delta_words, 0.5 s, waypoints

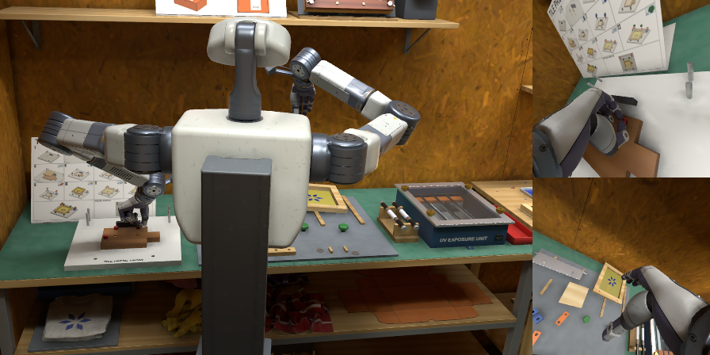R 113 464 1749, 0 100 0, 4 0 100, 96, tips 15 -12 123, 21 106 124, 4 106 125, -13 107 122, -28 104 102. L -392 826 1661, 0 100 0, 80 0 -60, 0, tips 17 -38 105, 19 -55 106, 7 -44 68, -10 -41 60, -21 -41 54. Base. Camera 869, 1 36 93, 100 -4 0

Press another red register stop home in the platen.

R up 1 near 1 tipaway 0 L up 7 near 1 tipaway 0 open 5t500506502i499494502m499500506r500501506l500501504 B500500500
